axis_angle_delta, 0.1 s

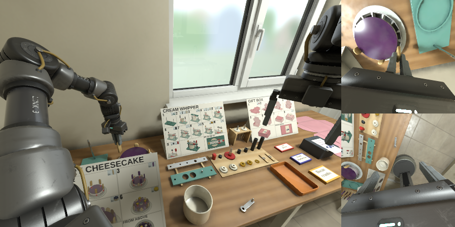R 527 1 1168, 0 0 -100, 0 -100 0, 110. L 368 626 887, 0 -1 -100, -45 89 -1, 11. Base. Camera 120 58 1358, 67 57 -47, 64 -77 0

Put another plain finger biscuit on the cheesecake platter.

right position: 0.0 0.1 0.0
left position: 0.0 0.0 -3.3; gripper: 1.0
base: 0.0 0.0 0.0
